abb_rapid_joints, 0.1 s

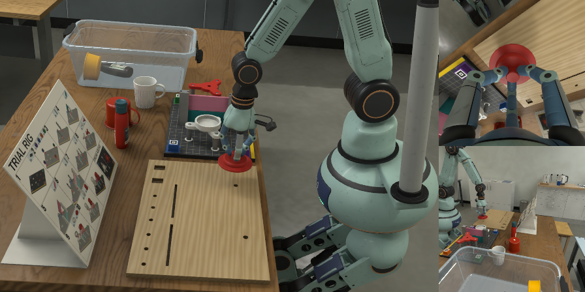R joints -4 7 135 0 27 -26, 302 26 104, 0 1 -100, 87 50 1, 18, tips 0 -16 146, 16 9 146, -15 9 146. Torso joints 204. Base. Camera 416 1236 862, -5 -85 -52, -100 0 8
MoveAbsJ [-4.1,6.8,135.5,-0.4,27.2,-25.5], vmax, fine, tool0;
g_MoveTo 18.1;
Set_thumb [0.0,-15.7,146.4];
Set_index [15.9,9.4,146.0];
Set_middle [-14.7,8.6,146.3];
Set_torso [204.1];
Set_base [0.0,0.0,0.0];

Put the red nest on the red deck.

MoveAbsJ [4.1,4.5,132.6,2.0,32.6,-35.7], vmax, fine, tool0;
g_MoveTo 3.2;
Set_thumb [0.0,-2.7,140.2];
Set_index [-0.4,-0.2,136.8];
Set_middle [1.5,-1.0,136.9];
Set_base [-0.1,-0.2,0.0];
